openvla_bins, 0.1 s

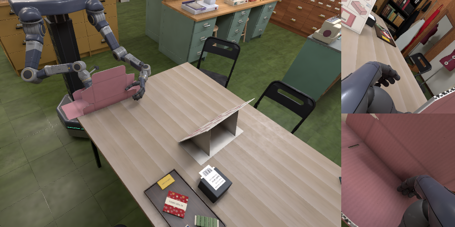R -495 -99 1387, -10 71 70, 76 51 -40, 87, tips 15 -6 124, 21 96 126, 4 96 125, -12 97 122, -28 97 106. L -260 -136 1329, -76 55 -34, -65 -59 48, 69, tips 17 -5 124, 21 -89 126, 4 -89 125, -12 -90 122, -28 -91 109. Base. Camera 992, 11 -69 -71

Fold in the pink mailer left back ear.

128 128 128 128 128 128 221 128 128 128 128 128 128 128 128 128 128 128 128 128 128 128 119 126 136 128 128 128 191 128 128 128 128 128 128 128 128 128 128 128 128 128 128 128 128 128 128
